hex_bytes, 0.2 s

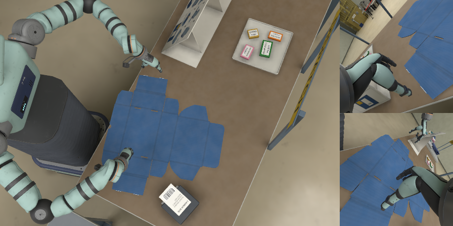R -275 1550 277, 1 99 -11, 37 10 92, 51, tips 13 -5 104, 13 80 105, 5 37 62. L -176 1550 700, -9 100 3, -96 -9 26, 50, tips 13 4 105, 13 -81 105, 5 -36 63. Base. Camera 2422, -6 95 30, 100 6 0

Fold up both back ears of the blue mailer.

6F67E67ED7AF7D890974F8018427CC8007C57C28008008008B87337D58707D49CA7428017DE7DB8048297D9800800800800800800
